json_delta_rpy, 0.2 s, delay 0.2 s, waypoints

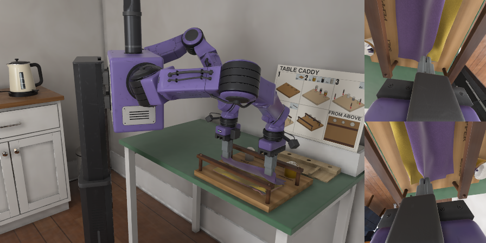R 482 -268 87, 0 0 -100, 89 46 0, 2. L 392 -94 87, 0 0 -100, -89 -45 0, 2. Base. Camera -61 -1146 567, 24 93 -29, 97 -25 1

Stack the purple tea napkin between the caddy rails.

{"right": {"position": {"x": -21.7, "y": -12.0, "z": -16.4}, "grip": 0.03}, "left": {"position": {"x": -21.4, "y": -11.1, "z": -17.0}, "rotation": {"roll": -0.1, "pitch": 0.4, "yaw": -0.1}, "grip": 0.03}, "base": {"forward": 0.1, "left": 0.0, "turn_left": 0.0}}
